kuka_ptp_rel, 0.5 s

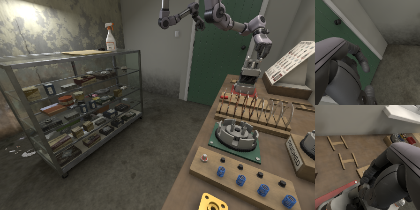R joints 14 -1 67 -36 -93 108, 445 -371 1032, 0 0 -100, -28 -96 0, 5, tips 14 35 123, 21 56 125, 5 55 125, -12 43 56, -28 40 51. L joints -5 14 126 10 -83 8, 430 315 1196, 0 0 -100, -100 0 0, 13, tips 15 -27 109, 23 -66 110, 5 -43 74, -11 -40 66, -27 -37 59. Torso joints 772. Base. Camera -475 -995 1143, 30 84 -46, 94 -33 1

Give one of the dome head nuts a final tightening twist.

R: PTP_REL {A1 1.47, A2 0.01, A3 -2.14, A4 0.37, A5 -1.86, A6 3.13}
R: GRIP(0.0)
L: GRIP(13.2)
